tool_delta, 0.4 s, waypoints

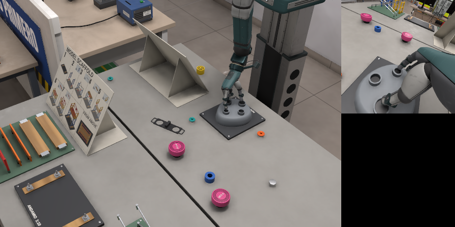R 280 1180 1429, 23 92 -32, -82 1 -58, 50, tips 15 3 125, 15 91 126, 6 44 64. Base. Camera 1269, 0 66 75, 100 0 0

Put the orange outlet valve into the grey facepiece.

R510500477500500500501t500499500i500500500m500500509 B500500500
